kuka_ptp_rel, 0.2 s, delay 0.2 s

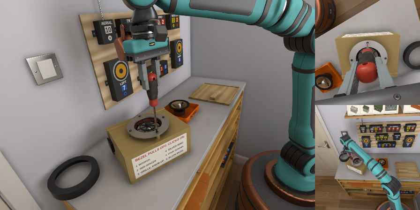R joints -39 11 67 0 101 62, 603 433 1140, 0 0 -100, 40 92 0, 30. Camera 377 824 1301, 43 -78 -46, -90 -43 -10

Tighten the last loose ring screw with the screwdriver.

PTP_REL {A1 0.07, A2 0.06, A3 -0.07, A4 0.14, A5 -0.04, A6 23.58}
GRIP(21.1)
